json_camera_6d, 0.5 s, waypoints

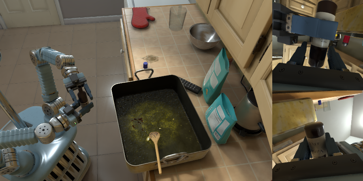R -228 56 1008, 68 -56 48, -74 -51 44, 40. L -232 40 956, 49 79 -36, 86 -38 33, 56. Camera 1820, 0 -66 -75
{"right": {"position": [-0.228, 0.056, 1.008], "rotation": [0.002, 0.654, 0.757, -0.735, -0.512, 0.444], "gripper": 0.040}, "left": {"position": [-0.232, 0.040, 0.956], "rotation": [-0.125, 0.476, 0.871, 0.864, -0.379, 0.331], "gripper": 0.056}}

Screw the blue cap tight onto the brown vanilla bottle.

{"right": {"position": [-0.228, 0.056, 1.008], "rotation": [-0.003, 0.660, 0.751, -0.735, -0.511, 0.445], "gripper": 0.031}, "left": {"position": [-0.249, 0.012, 0.969], "rotation": [-0.123, 0.473, 0.872, 0.864, -0.380, 0.329], "gripper": 0.056}}
